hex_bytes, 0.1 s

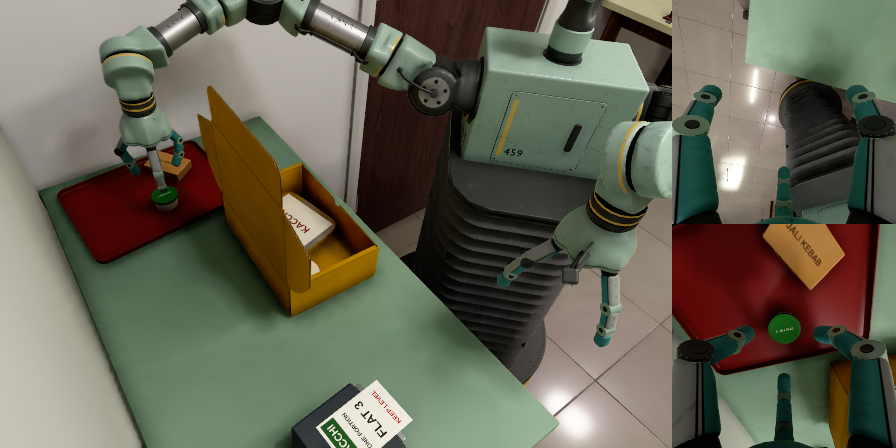R -333 672 765, 0 100 0, 99 0 -11, 75, tips 0 -46 147, 39 23 147, -39 23 147. L 349 561 416, 0 100 0, -98 0 19, 142, tips 0 82 147, 71 -41 147, -71 -41 147. Base. Camera 768, 3 73 69, 100 -4 0

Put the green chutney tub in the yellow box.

7FE80483280080080079980080D7FE80080080080D7FA801800800800800800800000800800800800800800800800800800800800
